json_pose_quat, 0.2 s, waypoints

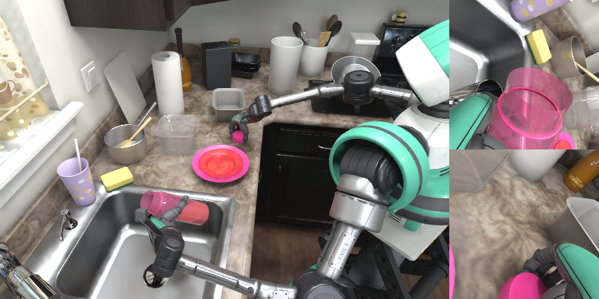R 600 112 929, 0 -1 -100, 100 3 0, 51, tips 15 14 124, 21 79 125, 4 81 125, -13 74 121, -27 76 109. L 361 528 1030, 52 -85 -7, -66 -46 59, 44, tips 15 -15 124, 21 -71 125, 4 -77 125, -12 -81 121, -28 -78 109. Camera -172 760 1669, 63 -47 -62, -59 -81 1
{"right": {"position": [0.600, 0.112, 0.929], "rotation": [0.004, 0.695, 0.719, -0.001], "gripper": 0.051, "thumb": [0.015, 0.014, 0.124], "index": [0.021, 0.079, 0.125], "middle": [0.004, 0.081, 0.125], "ring": [-0.013, 0.074, 0.121], "little": [-0.027, 0.076, 0.109]}, "left": {"position": [0.361, 0.528, 1.030], "rotation": [0.503, 0.718, -0.138, 0.461], "gripper": 0.044, "thumb": [0.015, -0.015, 0.124], "index": [0.021, -0.071, 0.125], "middle": [0.004, -0.077, 0.125], "ring": [-0.012, -0.081, 0.121], "little": [-0.028, -0.078, 0.109]}}

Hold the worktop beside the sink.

{"right": {"position": [0.599, 0.112, 0.924], "rotation": [0.002, 0.696, 0.718, -0.005], "gripper": 0.035, "thumb": [0.017, 0.046, 0.117], "index": [0.020, 0.062, 0.122], "middle": [0.005, 0.069, 0.123], "ring": [-0.013, 0.070, 0.120], "little": [-0.027, 0.077, 0.109]}, "left": {"position": [0.363, 0.528, 1.030], "rotation": [0.502, 0.719, -0.140, 0.460], "gripper": 0.028, "thumb": [0.014, -0.044, 0.118], "index": [0.020, -0.057, 0.121], "middle": [0.004, -0.068, 0.123], "ring": [-0.012, -0.076, 0.121], "little": [-0.026, -0.075, 0.109]}}
